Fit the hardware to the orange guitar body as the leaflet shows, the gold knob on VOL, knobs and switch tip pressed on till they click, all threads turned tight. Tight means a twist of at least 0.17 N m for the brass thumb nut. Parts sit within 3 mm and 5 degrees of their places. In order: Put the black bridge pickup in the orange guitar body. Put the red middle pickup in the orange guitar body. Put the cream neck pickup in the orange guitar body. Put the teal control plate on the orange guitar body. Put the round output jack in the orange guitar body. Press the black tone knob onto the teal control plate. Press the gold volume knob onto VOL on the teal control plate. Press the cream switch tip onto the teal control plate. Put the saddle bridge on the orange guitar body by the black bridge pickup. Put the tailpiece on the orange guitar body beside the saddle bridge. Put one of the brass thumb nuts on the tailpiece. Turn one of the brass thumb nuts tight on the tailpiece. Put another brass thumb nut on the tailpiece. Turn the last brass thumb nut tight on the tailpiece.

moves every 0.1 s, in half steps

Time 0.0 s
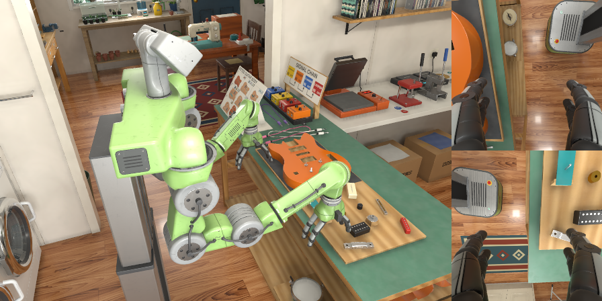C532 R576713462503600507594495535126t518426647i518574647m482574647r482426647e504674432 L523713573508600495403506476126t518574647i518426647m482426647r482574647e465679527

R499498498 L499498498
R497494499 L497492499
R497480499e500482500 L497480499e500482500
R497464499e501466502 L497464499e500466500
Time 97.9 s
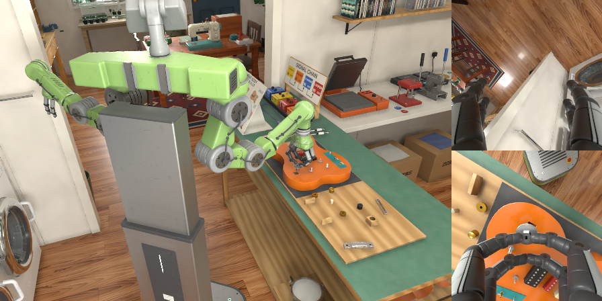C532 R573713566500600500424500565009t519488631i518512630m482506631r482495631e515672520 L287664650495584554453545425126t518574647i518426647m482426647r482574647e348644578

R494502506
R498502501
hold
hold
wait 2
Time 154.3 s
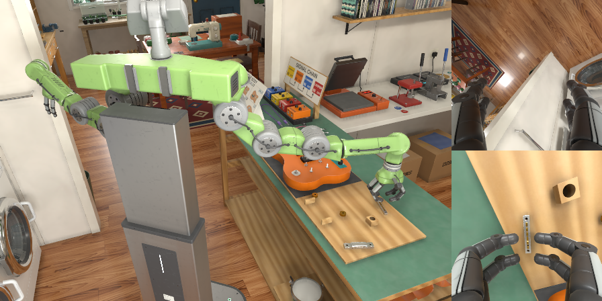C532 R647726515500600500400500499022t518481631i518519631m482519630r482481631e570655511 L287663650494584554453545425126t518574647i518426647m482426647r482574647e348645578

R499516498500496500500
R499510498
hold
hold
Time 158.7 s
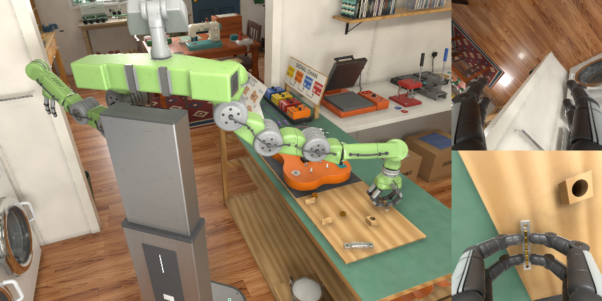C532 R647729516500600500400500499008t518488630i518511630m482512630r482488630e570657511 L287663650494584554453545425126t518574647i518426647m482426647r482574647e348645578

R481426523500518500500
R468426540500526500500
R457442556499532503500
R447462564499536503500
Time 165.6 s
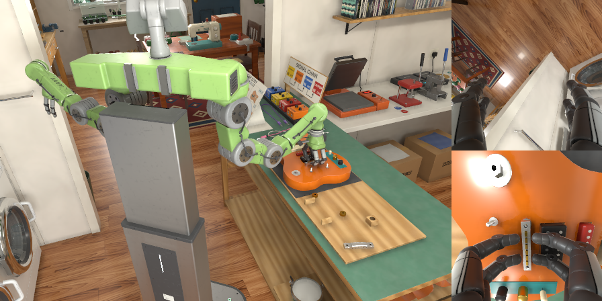C532 R591723582500600499467501595018t518482630i518516630m482516630r482483631e533679535 L287664650495584554453546425126t518574647i518426647m482426647r482574647e348645578

Rm500503500
hold
hold
hold
Ri500501500m500501501
hold
Ri500501501m500500501
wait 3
Rm500500501
hold
Ri500501500
hold
hold
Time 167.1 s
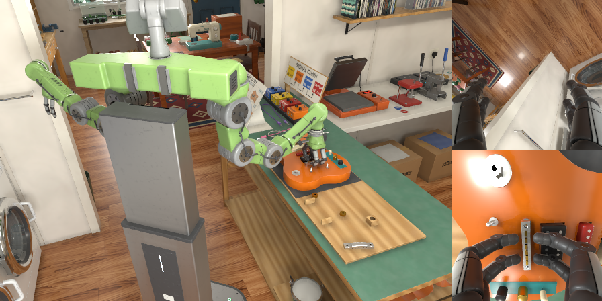C532 R591723582500600499467501595020t518482630i518517630m482517630r482482631e533679535 L286664650495584554453546425126t518574647i518426647m482426647r482574647e348645578

R502488496t500496500i500506500m500506501r500495500
R504474495502500499500i500507501m500507501
R516470484508500493500i500504500m500505500
R531474465511502487500i500501500m500501499
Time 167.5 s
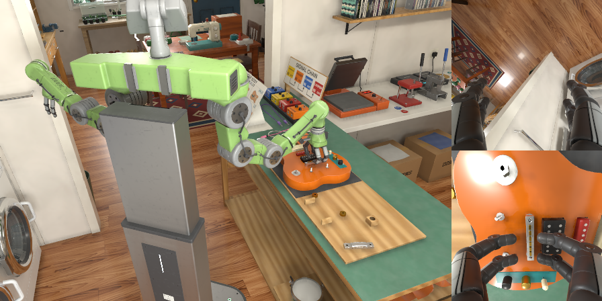C532 R594718579504600503467499595029t518478630i518523630m482523631r482478631e533678534 L287664650495584554453545425126t518574647i518426647m482426647r482574647e348645578

R541482440513504478500
R548486420513506476500
R541492408512506477500
R532496402507508477500
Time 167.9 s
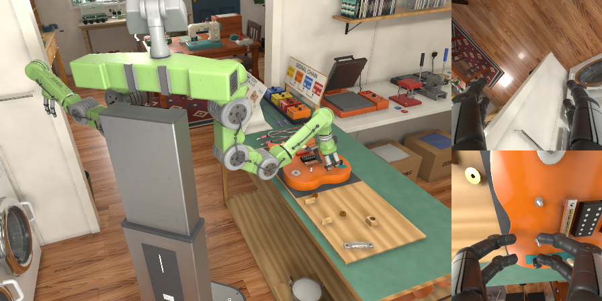C532 R603716562522597512471495596029t518478630i518523630m482523630r482478631e528684524 L287664650495584554453546425126t518574647i518426647m482426647r482574647e348645578

R523500398503508482500
R517500399500508484500
R511498398497510488500
R506498396497510490500
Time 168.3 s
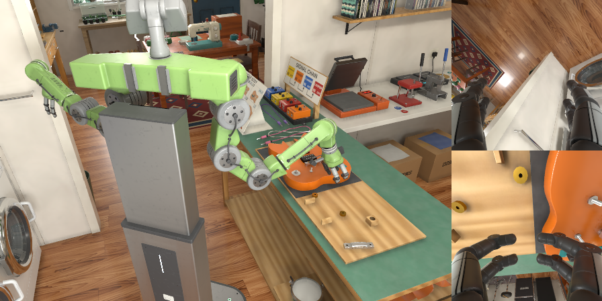C532 R607715540533594510477498597029t518478630i518523630m482523630r482478631e521689515 L286664650495584554453546425126t518574647i518426647m482426647r482574647e348645578

R503500396495510491500
R499502396492512495500
R497502397493512500500
R497500397492510502500
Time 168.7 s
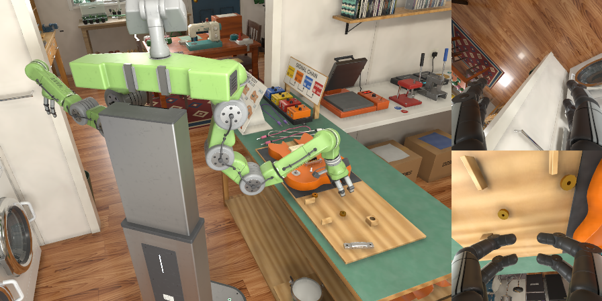C532 R607715518536593504485502599029t518478630i518523630m482523630r482478631e515690510 L286664650495584554453546425126t518574647i518426647m482426647r482574647e348645578

R497502397492510507500
R499502396492512510500
R499502396494512513500
R501504397497510518500
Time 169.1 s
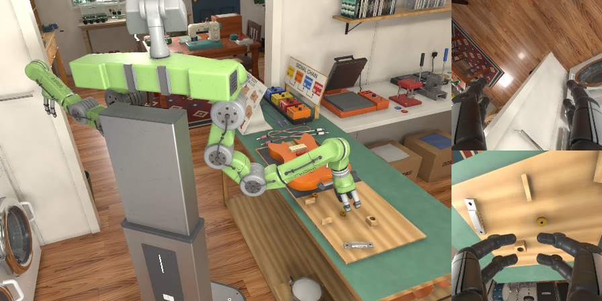C532 R606715495529596497492505600029t518478630i518523630m482523630r482478631e517689506 L286664650495584554453546425126t518574647i518426647m482426647r482574647e348645578

R506506396497510523500
R509508397498508524500
R512516402502508527500
R512526411505508525500
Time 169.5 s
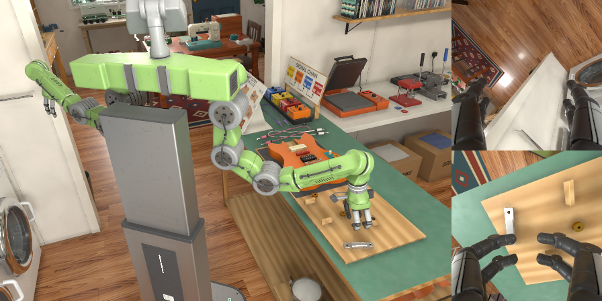C532 R607718474510599497497503600029t518478630i518523630m482523630r482478631e530682498 L286664650495584554453546425126t518574647i518426647m482426647r482574647e348645578

R509532434505504520500
R506532459504502514500
R504526479501502509500
R501522490500502504500
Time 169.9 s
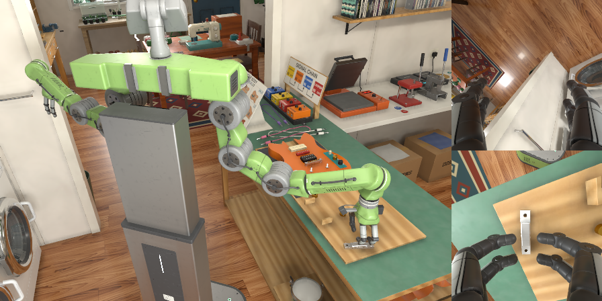C532 R608725466500600500499500600029t518478630i518523630m482523630r482478631e538679493 L287663650495584554453546425126t518574647i518426647m482426647r482574647e348645578

R500516496
R502510499
hold
hold
hold
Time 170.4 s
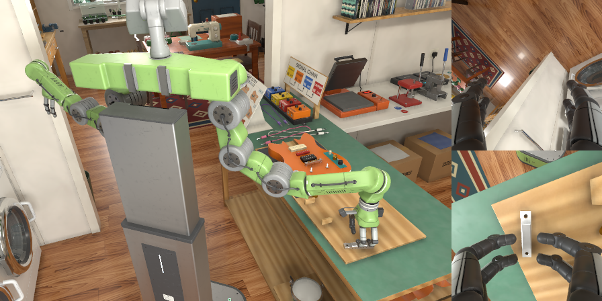C532 R608727466500600500499500600029t518478630i518523630m482523630r482478631e538679492 L287663650495584554453546425126t518574647i518426647m482426647r482574647e348645578

hold
hold
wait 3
R499514498
R498526497
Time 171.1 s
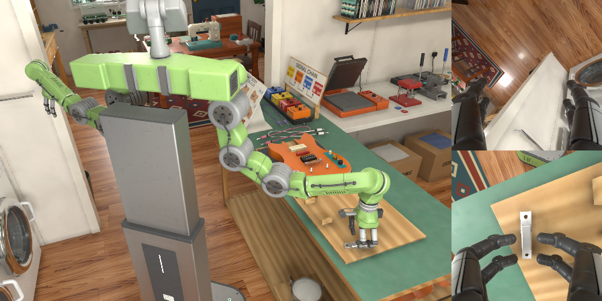C532 R608729466500600500499500600029t518478630i518523630m482523630r482478631e538680492 L287664650495584554453546425126t518574647i518426647m482426647r482574647e348645578

R498534497
R499534498
R498530501
R500522500
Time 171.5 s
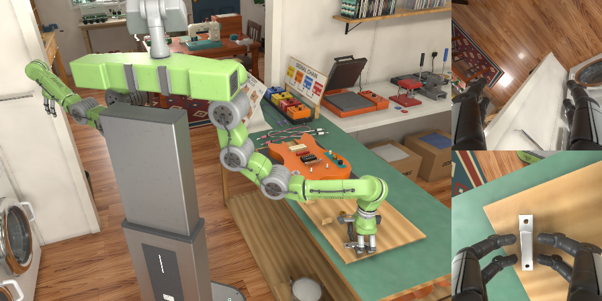C532 R607735465500600500499500600029t518478630i518523630m482523630r482478631e537682493 L287663650495584554453546425126t518574647i518426647m482426647r482574647e348645578

R499512498
R499504498
hold
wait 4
R500502500
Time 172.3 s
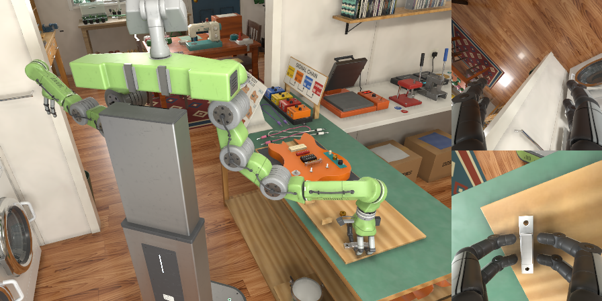C532 R607736465500600500499500600029t518478630i518523630m482523630r482478631e536683493 L287663650495584554453546425126t518574647i518426647m482426647r482574647e348645578

hold
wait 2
Rt500505500i500495500m500495500r500505500
hold
Rt500504500i500495500m500495500r500505500
